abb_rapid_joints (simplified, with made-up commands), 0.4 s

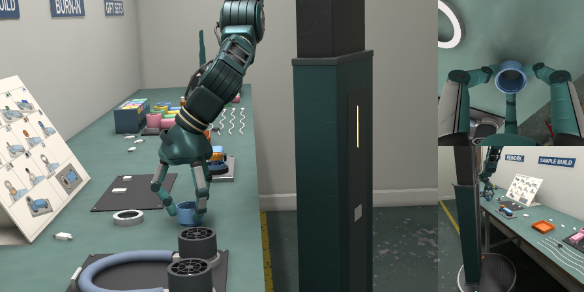R joints -111 35 41 -41 -72 -88, -25 475 29, 0 0 -100, -86 -51 0, 45, tips 0 -30 152, 26 15 152, -27 16 152. Torso joints 765. Base. Camera -669 1327 379, 54 -81 -21, -84 -55 -5
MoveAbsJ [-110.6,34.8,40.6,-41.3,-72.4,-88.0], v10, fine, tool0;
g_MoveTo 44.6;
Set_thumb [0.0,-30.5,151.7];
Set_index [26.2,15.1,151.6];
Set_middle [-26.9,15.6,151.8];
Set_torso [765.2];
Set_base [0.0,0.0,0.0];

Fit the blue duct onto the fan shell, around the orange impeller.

MoveAbsJ [-109.3,25.7,63.3,-38.4,-83.8,-96.1], v300, fine, tool0;
g_MoveTo 28.6;
Set_thumb [0.0,3.6,133.7];
Set_index [-12.9,-7.9,123.5];
Set_middle [14.1,-8.5,122.7];
Set_base [0.1,0.0,0.0];
